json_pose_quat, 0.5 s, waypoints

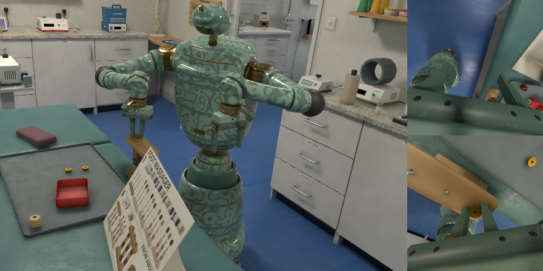R 472 -91 875, 1 -1 -100, 38 -92 1, 24. L 468 308 947, 0 0 -100, 92 -39 0, 95. Base. Camera 1546 873 1463, -79 -48 -37, -55 83 8
{"right": {"position": [0.472, -0.091, 0.875], "rotation": [0.004, 0.981, 0.194, 0.002], "gripper": 0.024}, "left": {"position": [0.468, 0.308, 0.947], "rotation": [0.000, -0.833, -0.553, 0.001], "gripper": 0.095}, "base": [0.000, 0.000, 0.000]}

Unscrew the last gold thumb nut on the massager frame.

{"right": {"position": [0.472, -0.091, 0.873], "rotation": [0.003, 0.768, 0.641, -0.002], "gripper": 0.021}}
